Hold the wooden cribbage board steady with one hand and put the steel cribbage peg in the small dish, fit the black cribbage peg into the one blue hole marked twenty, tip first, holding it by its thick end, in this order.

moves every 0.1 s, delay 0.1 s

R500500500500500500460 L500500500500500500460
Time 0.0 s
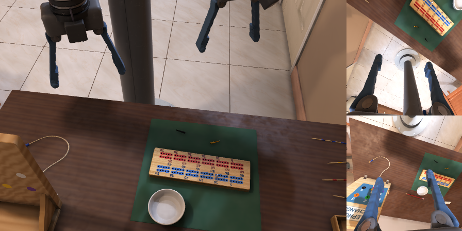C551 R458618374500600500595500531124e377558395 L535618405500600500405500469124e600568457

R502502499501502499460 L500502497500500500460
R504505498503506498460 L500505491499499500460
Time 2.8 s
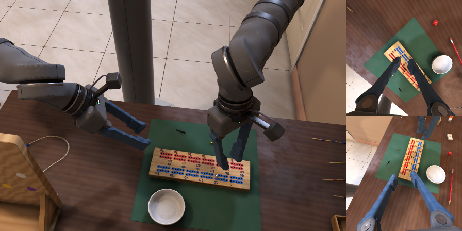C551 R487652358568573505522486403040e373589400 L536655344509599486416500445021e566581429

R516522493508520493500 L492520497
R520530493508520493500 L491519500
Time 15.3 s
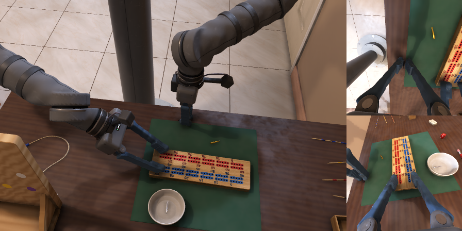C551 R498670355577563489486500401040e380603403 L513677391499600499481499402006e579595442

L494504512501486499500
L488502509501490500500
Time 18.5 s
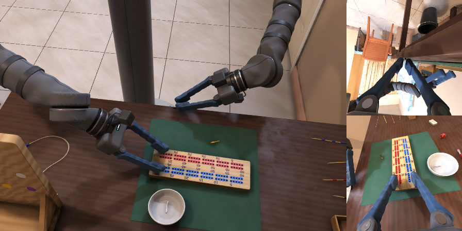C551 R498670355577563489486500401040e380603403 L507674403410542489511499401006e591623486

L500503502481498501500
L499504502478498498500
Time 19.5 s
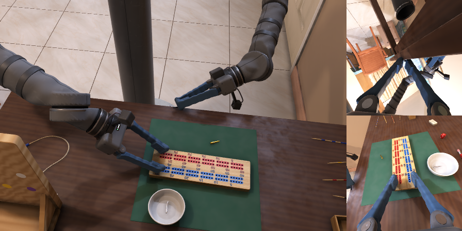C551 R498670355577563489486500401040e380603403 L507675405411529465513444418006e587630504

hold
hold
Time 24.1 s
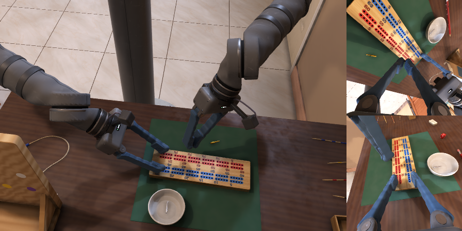C551 R498670355577563489486500401040e380603403 L514663362464591480422458453003e581596444

L497501479494509479500
L497501479494510479500
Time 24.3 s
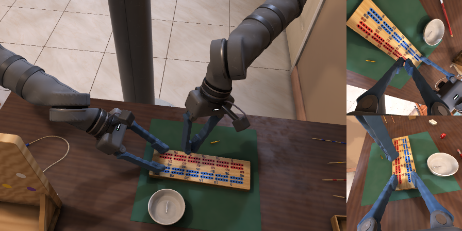C551 R498670355577563489486500401040e380603403 L513663357477595478413470461003e576593440

L497501480494510479500
L498503482494509480500
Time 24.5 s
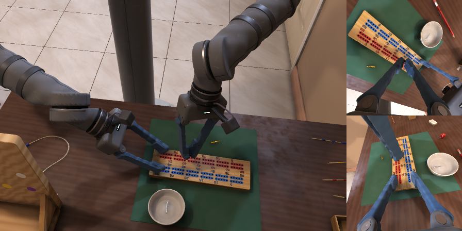C551 R498670355577563489486500401040e380603403 L513663354488596476408480467003e571590435

L498507486496506485500
L499512491498504491500
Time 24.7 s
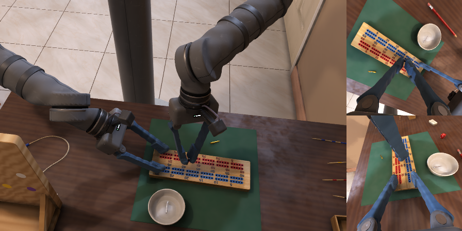C551 R498670355577563489486500401040e380603403 L512664350498596473404491473003e566587431

L499513495
L500512498
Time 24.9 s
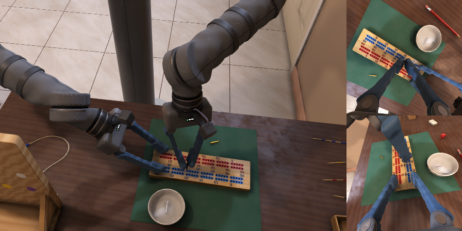C551 R498670355577563489486500401040e380603403 L512665348505596471403498476003e563586429

hold
hold
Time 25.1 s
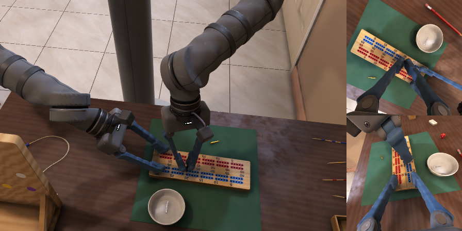C551 R498670355577563489486500401040e380603403 L512668348505596471403498477003e562587429

hold
hold
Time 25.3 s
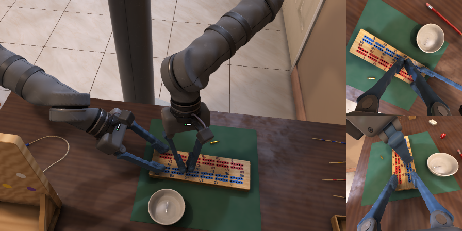C551 R498670355577563489486500401040e380603403 L512668348505596471403498477003e562588429

L500503499500500499500
L501504499500500498500
L501505499500500497500
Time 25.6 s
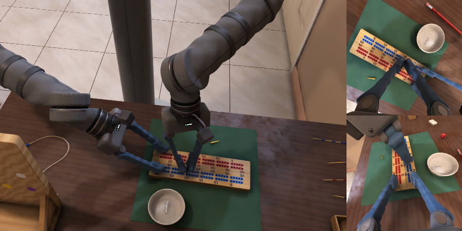C551 R498670355577563489486500401040e380603403 L512669348506596471403499477003e562588429

hold
hold
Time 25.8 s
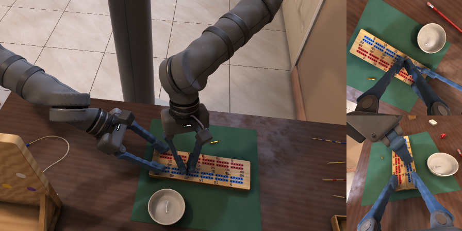C551 R498670355577563489486500401040e380603403 L513669348507595471403500477003e561588429

hold
L500502500
L499503500
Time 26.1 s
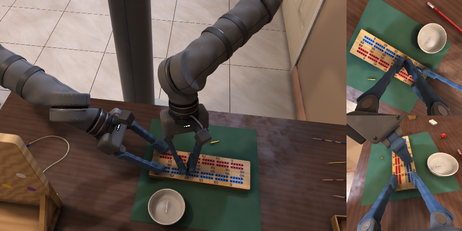C551 R498670355577563489486500401040e380603403 L513670348508595471403501477003e560588428

hold
hold
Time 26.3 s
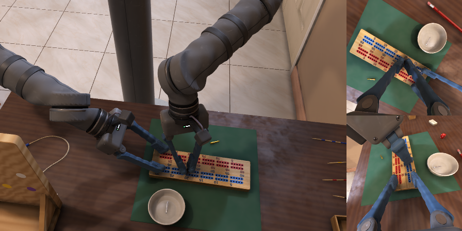C551 R498670355577563489486500401040e380603403 L513670348508595471403501477003e560588428

hold
L500503500
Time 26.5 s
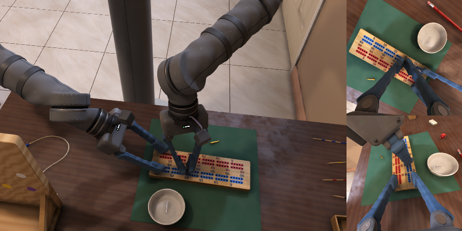C551 R498670355577563489486500401040e380603403 L512670348508595471403501477003e560588428

L500505500
L500506499
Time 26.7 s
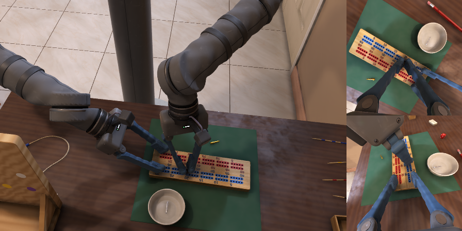C551 R498670355577563489486500401040e380603403 L512670348508595471403501477003e560588428

L500506499
hold
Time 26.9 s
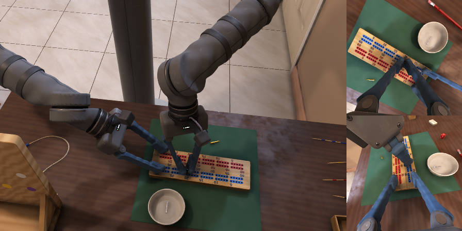C551 R498670355577563489486500401040e380603403 L512671348508595471403501477003e560589429

L500504500
hold
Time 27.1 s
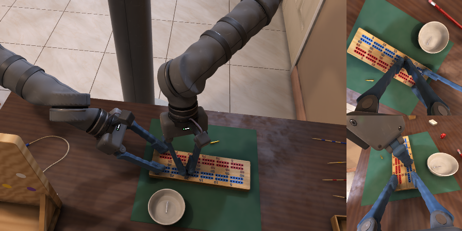C551 R498670355577563489486500401040e380603403 L512672348508595471403501477003e560589429

hold
L500502500500500500520
L500501499
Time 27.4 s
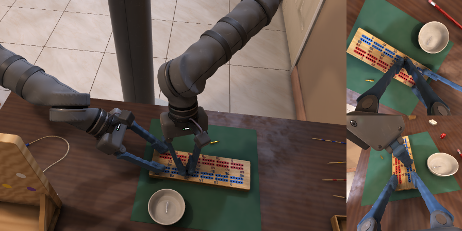C551 R498670355577563489486500401040e380603403 L512672348508595471403501477003e560589429

L500500499
L500499500
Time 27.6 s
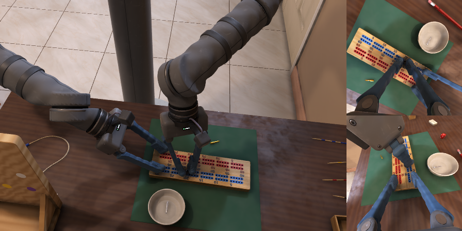C551 R498670355577563489486500401040e380603403 L513672348508595470403501476018e560589429

L499491500
R499510502 L501479500
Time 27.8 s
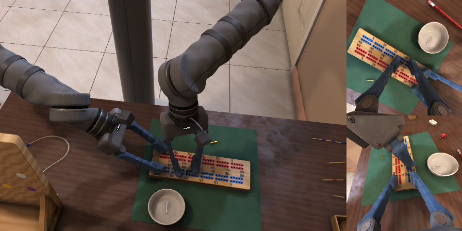C551 R498670355577563489486500401040e380603403 L512671348508595471403501477026e560589429

R499501501 L509463502e516481502
R499489502 L517454506
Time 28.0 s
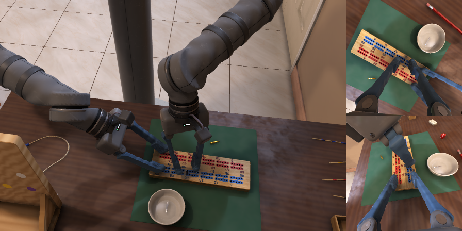C551 R498670355577563489486500401040e380603403 L513667348508595470403501477026e561587428

R498472504500500500500 L526450511
R498456507 L530452513
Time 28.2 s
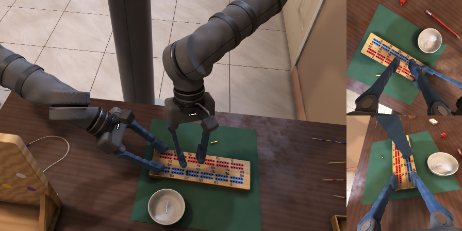C551 R498668355576564489486500401040e380602403 L516659349508595470403501477026e565583429

R494453516 L528461513
R492456525 L522472510
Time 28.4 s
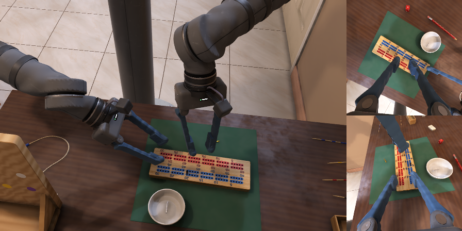C551 R497660356577563488485500401040e377598402 L521650352508595470403501477026e571578431

R492465526e478475501 L512485506
R493475520e486465496
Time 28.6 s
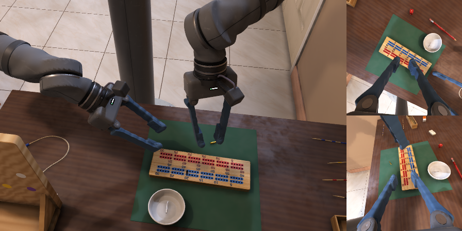C551 R496652361576563488485499401040e372593401 L525645353508595470403501477026e576574434

R496487511e494469494 L501499500
Re498480495
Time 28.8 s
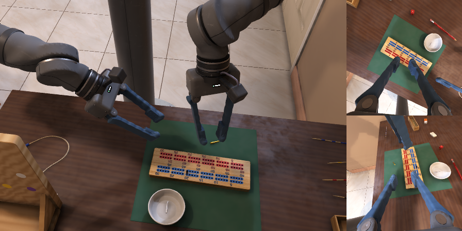C551 R495648364577563488485499401040e369588401 L526645354508595470403501477026e577573434

hold
L500500500
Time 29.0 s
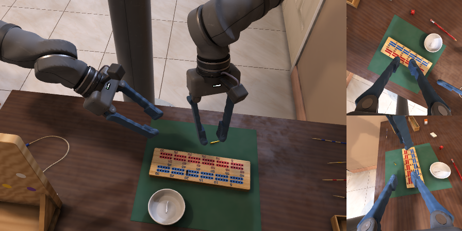C551 R494647365577563488485500401040e369583400 L526645354508595471403501477026e577573434

hold
hold
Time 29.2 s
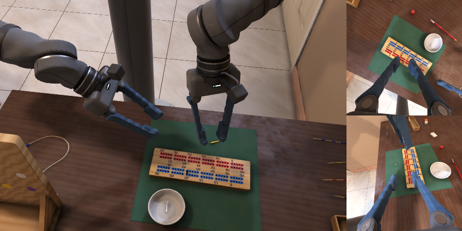C551 R494648365577563489486500401040e369583400 L526645354508595471403501477026e576573434

hold
hold
L500499500
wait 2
